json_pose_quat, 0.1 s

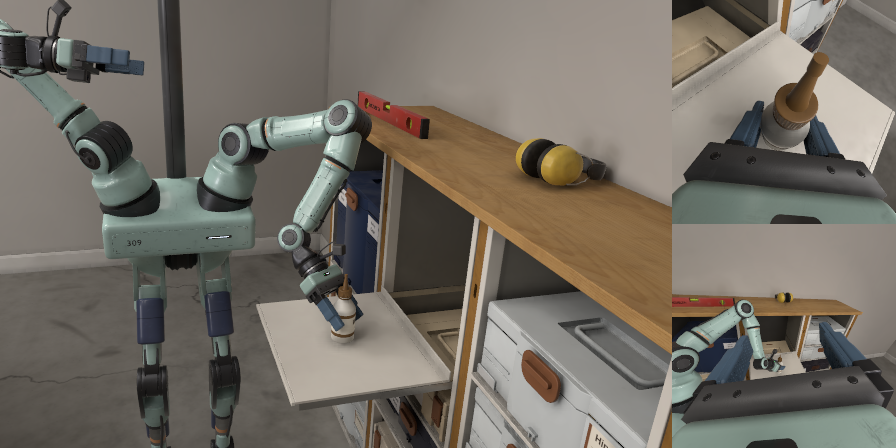R 264 -90 1282, 27 96 -7, 93 -24 28, 94. L 406 336 744, 66 41 -63, 53 -85 0, 55. Camera 1547 -60 1431, -89 28 -36, 28 96 4
{"right": {"position": [0.264, -0.090, 1.282], "rotation": [0.331, -0.512, -0.522, -0.596], "gripper": 0.094}, "left": {"position": [0.406, 0.336, 0.744], "rotation": [0.118, -0.869, -0.250, -0.411], "gripper": 0.055}}

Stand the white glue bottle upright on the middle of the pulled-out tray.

{"left": {"position": [0.404, 0.335, 0.744], "rotation": [0.116, -0.870, -0.250, -0.407], "gripper": 0.094}}
